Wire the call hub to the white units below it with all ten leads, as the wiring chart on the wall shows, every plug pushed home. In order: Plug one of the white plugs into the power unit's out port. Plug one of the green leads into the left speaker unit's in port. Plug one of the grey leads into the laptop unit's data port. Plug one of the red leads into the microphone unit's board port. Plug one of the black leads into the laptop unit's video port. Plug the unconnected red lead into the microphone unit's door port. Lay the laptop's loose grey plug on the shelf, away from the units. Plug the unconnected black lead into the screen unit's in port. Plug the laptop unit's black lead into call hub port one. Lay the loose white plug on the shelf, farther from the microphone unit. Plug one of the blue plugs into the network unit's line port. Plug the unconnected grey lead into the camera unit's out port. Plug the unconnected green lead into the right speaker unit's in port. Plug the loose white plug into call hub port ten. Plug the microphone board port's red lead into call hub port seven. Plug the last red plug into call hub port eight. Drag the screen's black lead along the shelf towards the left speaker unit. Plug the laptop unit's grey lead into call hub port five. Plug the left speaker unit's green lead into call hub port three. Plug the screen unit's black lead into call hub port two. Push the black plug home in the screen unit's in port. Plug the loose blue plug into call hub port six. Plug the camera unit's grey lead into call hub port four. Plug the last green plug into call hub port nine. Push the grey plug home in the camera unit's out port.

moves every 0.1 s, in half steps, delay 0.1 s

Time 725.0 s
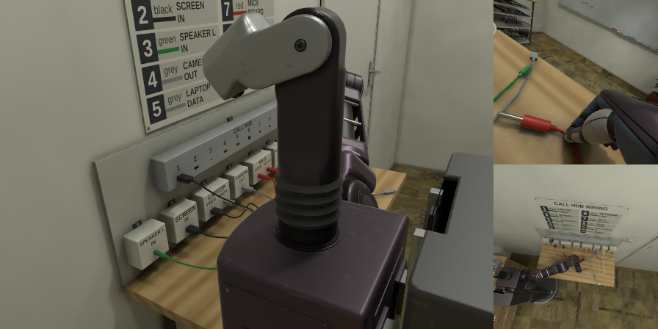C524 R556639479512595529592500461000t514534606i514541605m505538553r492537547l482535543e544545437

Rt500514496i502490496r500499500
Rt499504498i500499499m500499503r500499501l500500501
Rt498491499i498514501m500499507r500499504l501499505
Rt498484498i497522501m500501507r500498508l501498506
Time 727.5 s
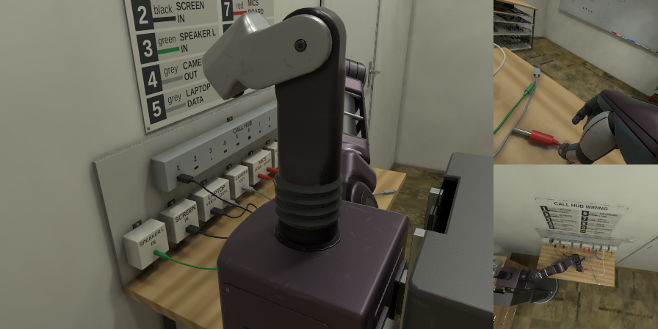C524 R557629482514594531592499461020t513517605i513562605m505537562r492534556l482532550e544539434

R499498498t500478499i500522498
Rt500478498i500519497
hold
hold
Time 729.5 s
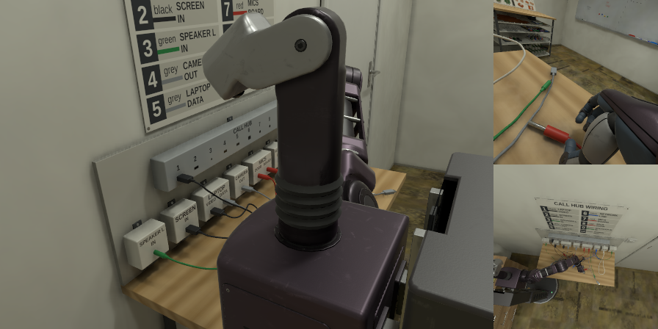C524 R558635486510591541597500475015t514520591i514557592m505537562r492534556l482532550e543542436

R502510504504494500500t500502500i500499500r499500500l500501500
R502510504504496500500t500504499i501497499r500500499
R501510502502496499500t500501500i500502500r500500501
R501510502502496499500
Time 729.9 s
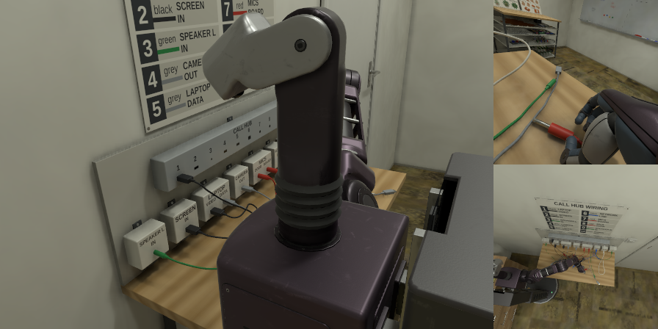C524 R558638488509589544598501479010t514523590i515554591m505537562r491534555l482533550e543544437

R501510502502496499500t500499500
R501512502t500499500
R500512500
R498512501
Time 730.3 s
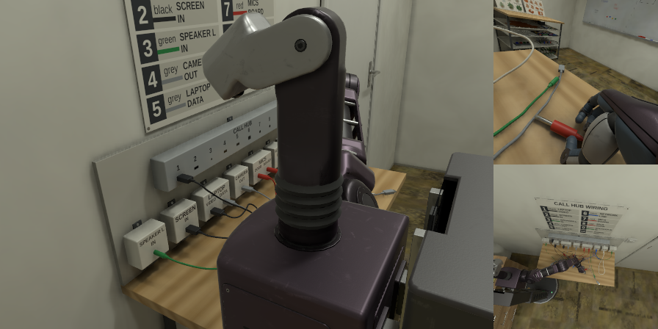C524 R559640488508589545598500481012t514522590i515557591m505537562r492534556l482533550e543546438

R500512500
R499510498
R499506498
hold
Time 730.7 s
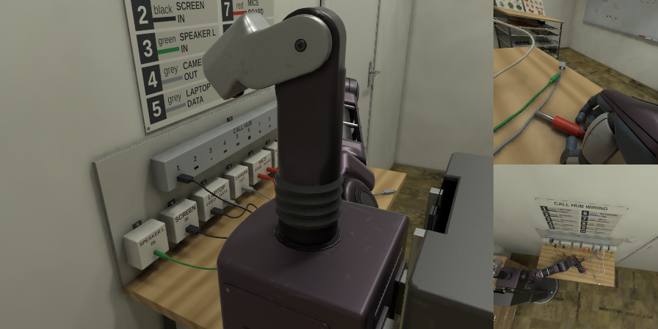C524 R559643488508589545598500481012t514522590i515557591m505537562r492534556l482533550e543548439

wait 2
Rt500505500i500496500
hold
Ri500495500
Ri500495500
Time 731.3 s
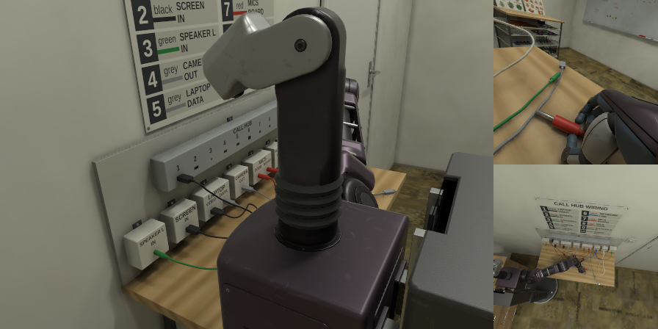C524 R559643488508589545598500481007t514526590i515554591m505537562r492534556l482533550e543549439

Ri500497500
Rt501506497i501492496m500500499r500500498l500500499
Rt502515491i503485490m500500497l500500498
Rt503523485i505478484r500500497
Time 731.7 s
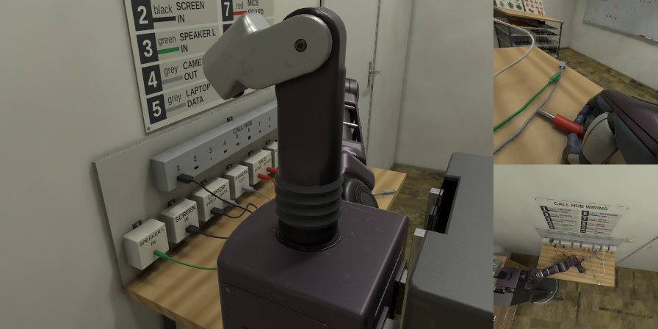C524 R559643488508589545598500481004t514527590i515551591m505537562r492534556l482533550e543549439

R498496490m500500497l501500498e491494500
R494490474t504521487m500500497r500500498l501500498
R490476460t504521487i504479486r500500498
R489456454t504522486m500500497r500500498l500500498
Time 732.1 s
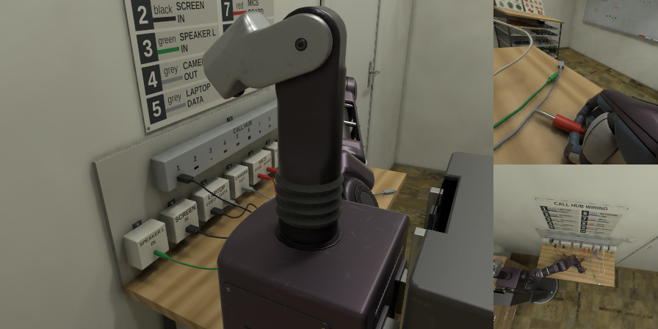C524 R558642487508589545598500482002t514529589i516550590m505537558r492534553l482533547e541547438

R492434464
R497420479i505478484m500500498r500500498l500500498
R499422494
R499438498m500501498r500501498l500501498
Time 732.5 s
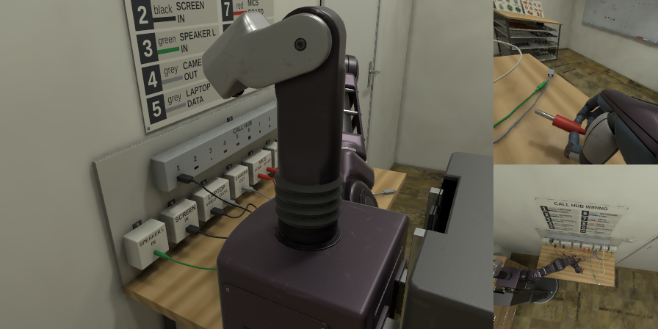C524 R557631480508589545598500482002t514529590i516550591m505537555r492533550l482533545e540535433

R500460500e513478481
hold
Rr500501499l500501499
R499498498
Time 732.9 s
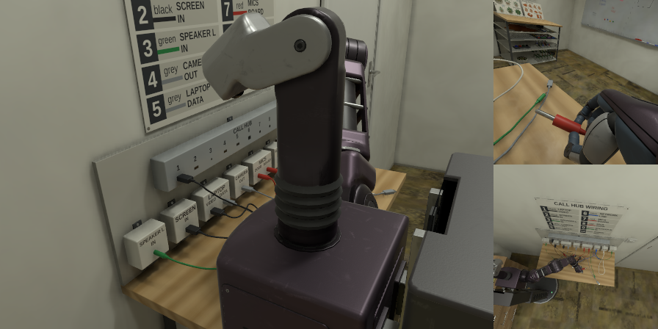C524 R557622480508589545598500482002t514529590i515550591m505538553r492534548l482534544e542529428

hold
R497498499
R489496505500492500500r500501499
R470488521500474500500e507498497
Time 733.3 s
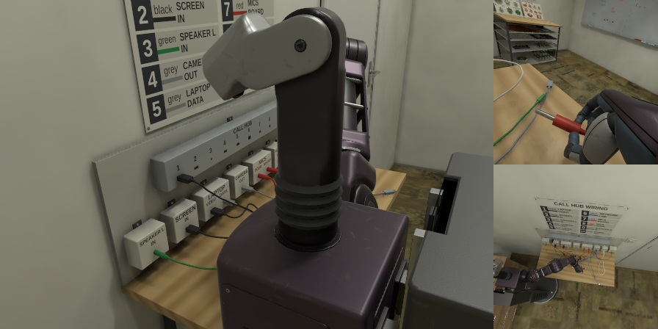C524 R557622480508589545598500482002t514529590i515550591m505538553r492535548l482535543e542529428

R445472542498450501500e519492489
R427454557498430501500e532488483
R424438558497422499500e546486476
R430428553497422499500e558490473
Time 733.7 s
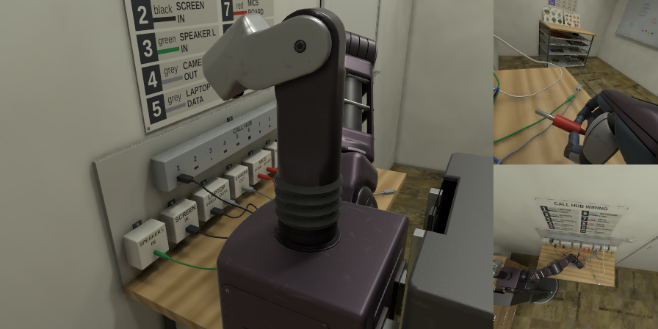C524 R545615489491590543598500519002t514529590i515550591m505538553r492536547l482535543e545527426

R442426545497426499500e567498473
R455426539500434500500e568506474
R466432532500444500500e561512480
R474440524500454500500e553516486
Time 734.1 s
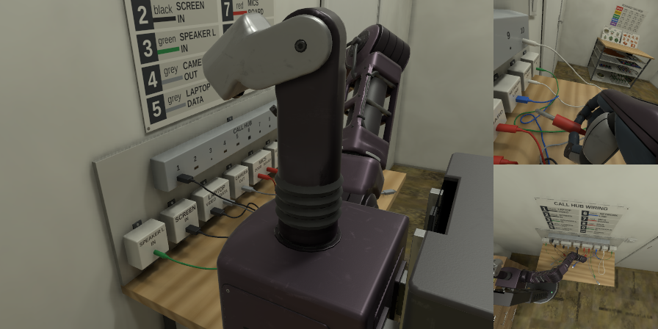C524 R533601498473591533578500562002t514529590i515550591m505538553r492536547l482535543e557526421

R480446518500462500500e542518491
R486458513502470499500e532516493
R491468509502480499500e521514497
R495482503500488500500
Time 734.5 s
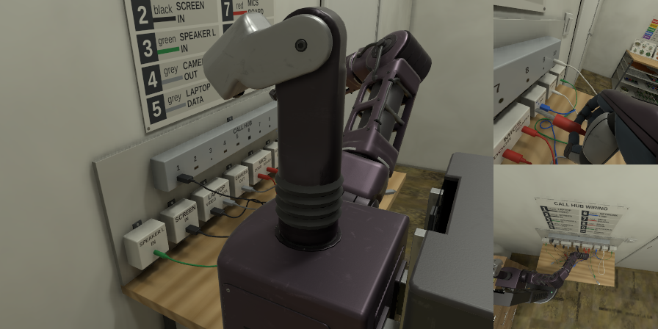C524 R530591502467591525560500580002t514529590i515549591m505538553r492536547l482535543e566529418

hold
R499498498
hold
hold
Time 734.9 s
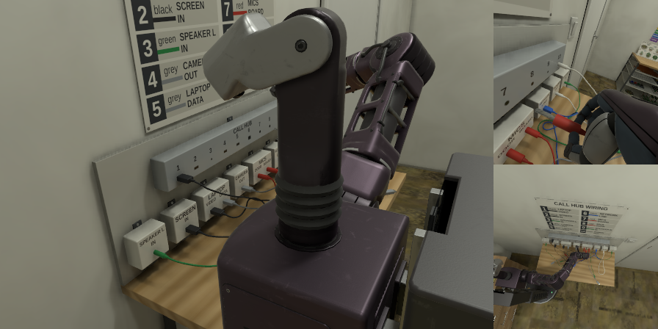C524 R529590502466591524557500582002t514529590i515549591m505538553r492536547l482535543e567530418

R488504503499502498500
R478512510499504498500
R467518515499506498500
R463520520
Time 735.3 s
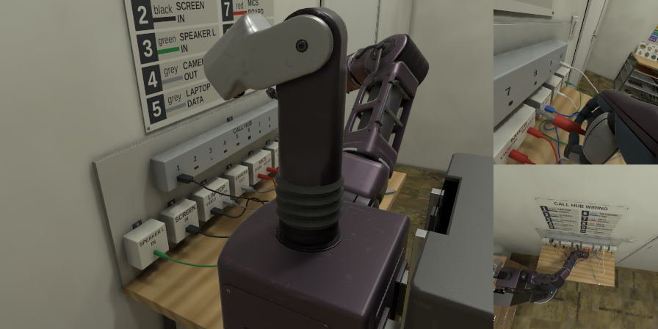C524 R527591503467591524559500581002t514529590i515549591m505538553r492536547l482535543e565531420

R464514517
R469504515500502500500
R482500509
hold
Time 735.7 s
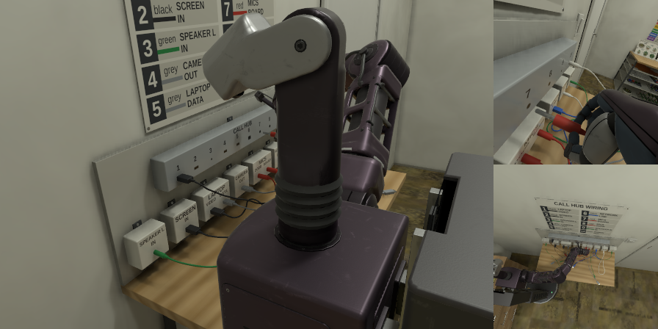C524 R520594507468591524561500579002t514529590i515549591m505538553r492536547l482535543e560533425

R499498498
hold
hold
hold
R494496501
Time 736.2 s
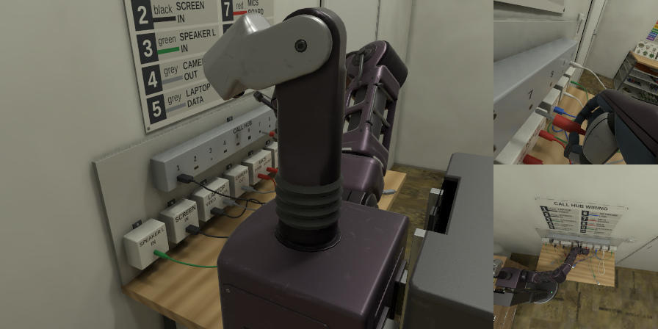C524 R520594507468591524561500579002t514529590i515549591m505538553r492536547l482535543e559534426

R489494505502498499500
R486496507
R486498507
R490498502
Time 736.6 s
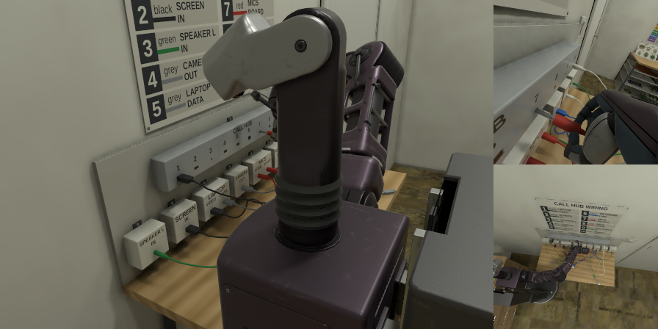C524 R518593509468591525560500580002t514529590i515549591m505538553r492536547l482535543e558534426

R496498500
hold
R499498498
hold
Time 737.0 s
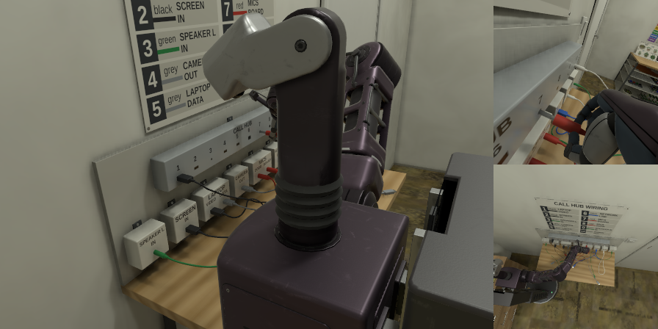C524 R517593509468591525560500580002t514529590i515550591m505538553r492536547l482535543e557534427

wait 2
R493498503498498501500
R486496509
R483498510
R478498510498500501500
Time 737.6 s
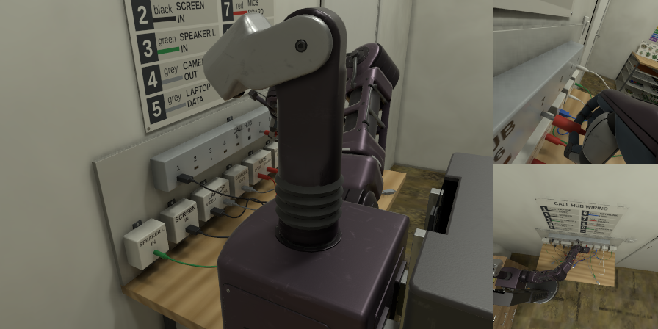C524 R516593510467591524560501580002t513529590i515550591m505538553r492536547l482535543e556535428

R474500510498502501500
R476500509
R472498511501502502500
R468498513499502503500
